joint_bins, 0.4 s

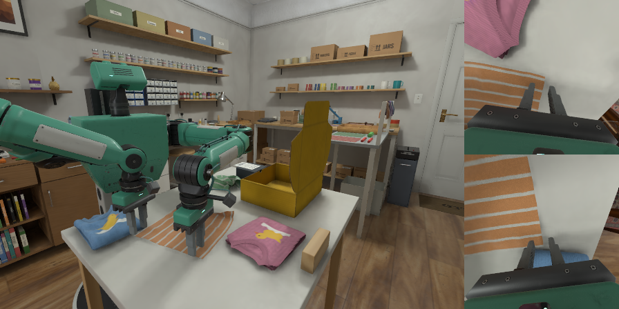R joints 122 31 -123 125 -76 63 61, 447 -117 37, 1 -1 -100, 37 -93 1, 28. L joints 92 9 -92 76 93 -89 -91, 633 -44 31, -1 0 -100, 36 -93 0, 28. Torso joints 473. Base. Camera 1047 -321 401, -69 68 -25, 70 71 0

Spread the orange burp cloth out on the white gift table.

124 123 121 130 119 119 135 65 124 128 126 129 125 131 129 65 127 128 128 128
